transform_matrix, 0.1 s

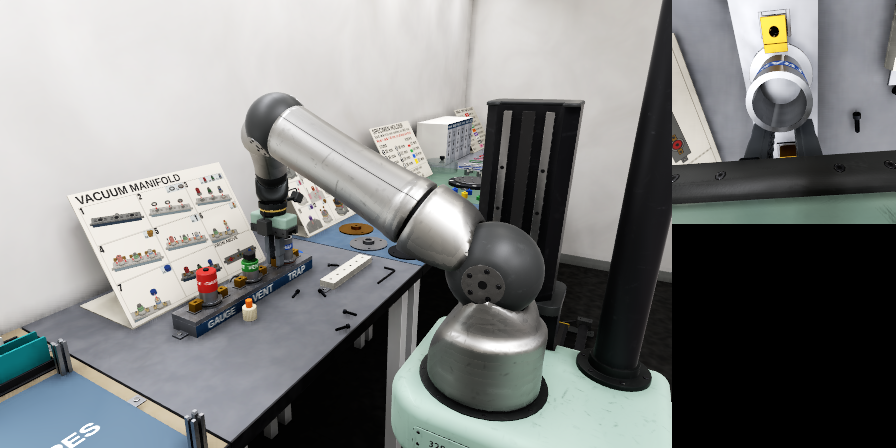R -225 -574 56, 1 0 -100, 1 100 0, 17. Base. Camera 582 109 494, -81 -50 -31, -53 85 -1
matrix: -1.000 0.007 0.009 -0.225 0.007 1.000 -0.003 -0.574 -0.009 -0.003 -1.000 0.056; gripper: 0.017
base: 0.000 0.000 0.000

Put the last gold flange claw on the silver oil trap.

matrix: -1.000 0.007 0.009 -0.225 0.007 1.000 -0.003 -0.574 -0.009 -0.003 -1.000 0.051; gripper: 0.000
